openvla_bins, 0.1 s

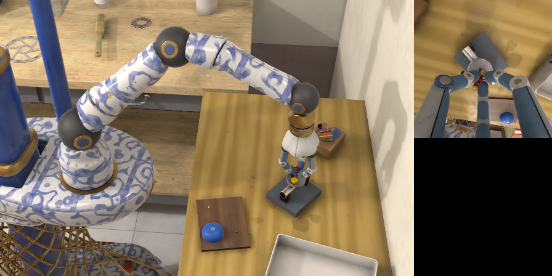R 241 82 1538, 8 69 72, -38 69 -62, 9, tips 0 -14 146, 10 6 145, -11 6 145. Base. Camera 2143, 0 -71 -71

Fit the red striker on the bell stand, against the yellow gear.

127 129 128 125 127 126 0 128 128 128 128 128 128 128 128 128 128 128 128
